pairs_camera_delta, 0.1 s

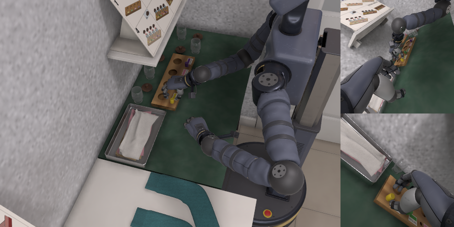R 9 -79 1714, -11 52 85, -97 -25 3, 30, tips 15 24 125, 24 69 125, 6 69 125, -10 41 64, -22 39 59. L 112 74 1477, -6 32 95, 31 91 -29, 40, tips 15 -19 124, 21 -74 125, 4 -74 126, -13 -75 122, -28 -77 110. Base. Camera 1372, -5 -61 -79

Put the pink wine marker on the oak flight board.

R: position x=-2 y=-30 z=-8 rotation rx=+0.0 ry=+0.3 rz=+0.8 grip=+1 thumb thumb_x=+0 thumb_y=-1 thumb_z=+0 index index_x=+0 index_y=+0 index_z=+0 middle middle_x=+0 middle_y=+0 middle_z=+0 ring ring_x=+0 ring_y=+0 ring_z=+1 little little_x=+0 little_y=+0 little_z=+0 | L: position x=+0 y=+0 z=+0 grip=-1 thumb thumb_x=+0 thumb_y=-1 thumb_z=+0 middle middle_x=+0 middle_y=+0 middle_z=+0 little little_x=+0 little_y=+0 little_z=+0
